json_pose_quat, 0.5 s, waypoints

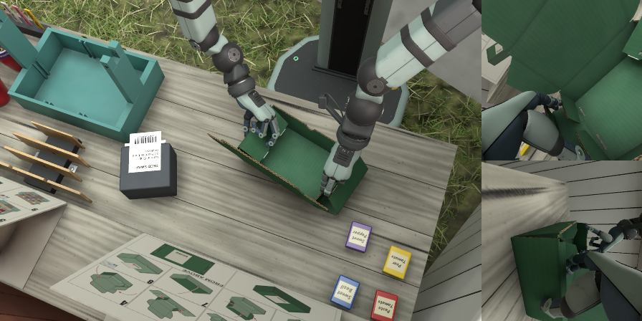R 503 -84 52, 61 3 -79, 11 99 13, 46, tips 13 10 105, 20 69 104, 5 69 105, -8 34 56. L 537 111 89, -15 1 -99, -98 11 15, 81, tips 12 11 103, 20 -88 105, 5 -90 105, -8 -34 56. Base. Camera 920 149 1111, -30 -22 -93, -36 93 -10
{"right": {"position": [0.503, -0.084, 0.052], "rotation": [0.320, 0.074, 0.944, 0.042], "gripper": 0.046, "thumb": [0.013, 0.010, 0.105], "index": [0.020, 0.069, 0.104], "middle": [0.005, 0.069, 0.105], "ring": [-0.008, 0.034, 0.056]}, "left": {"position": [0.537, 0.111, 0.089], "rotation": [0.053, 0.663, -0.744, -0.054], "gripper": 0.081, "thumb": [0.012, 0.011, 0.103], "index": [0.020, -0.088, 0.105], "middle": [0.005, -0.090, 0.105], "ring": [-0.008, -0.034, 0.056]}, "base": [0.000, 0.000, 0.000]}

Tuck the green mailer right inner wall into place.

{"right": {"index": [0.020, 0.068, 0.105]}, "left": {"position": [0.536, 0.111, 0.082], "rotation": [0.052, 0.660, -0.747, -0.054], "thumb": [0.012, 0.011, 0.104], "index": [0.020, -0.089, 0.104], "middle": [0.005, -0.089, 0.105], "ring": [-0.008, -0.034, 0.055]}}
